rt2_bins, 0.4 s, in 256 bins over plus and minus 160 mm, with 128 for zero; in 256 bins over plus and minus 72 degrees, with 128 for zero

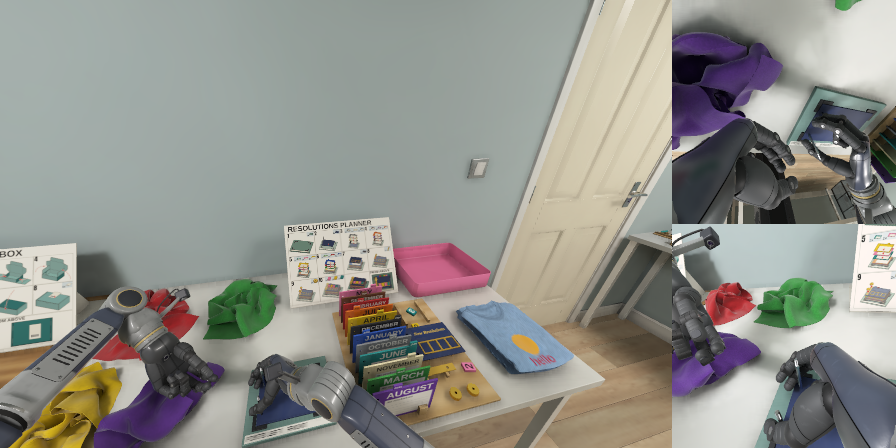R 471 100 43, -3 72 -70, 100 4 -1, 43, tips 14 12 124, 23 71 125, 6 68 125, -10 43 56, -22 42 51. L 474 184 125, -56 -83 -7, 0 -8 100, 11, tips 15 -34 124, 24 -60 125, 6 -60 126, -10 -41 66, -21 -39 59. Base. Head -12 24. Camera 124 -18 615, 89 -19 -41, -21 -98 0

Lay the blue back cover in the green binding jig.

0 128 128 128 128 129 128 145 128 116 129 129 132 129 129 135 130 128 128 128 128 128 128 128 128 128 128 128 128 226 128 128 128 128 128 128 128 128 128 128 128 128 128 128 128 128 128 128 128 128
